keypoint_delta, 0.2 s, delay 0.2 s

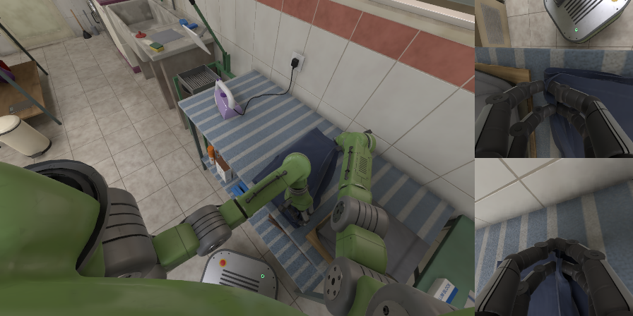R 508 681 546, 30 73 61, 54 40 -74, 0, tips 18 -2 146, 18 6 148, -18 15 145, -18 -2 146. L 237 689 193, 24 91 -33, -54 41 74, 0, tips 18 -3 144, 18 -19 144, -18 -3 146, -18 11 146. Base. Camera 1546, 0 83 55, 100 0 0

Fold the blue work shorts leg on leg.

R501500497480488525515514478t500478501i500518499m500511502r500474500 L503501500480514525518485473t500531503i500493503m500475501r500516501 B500500500
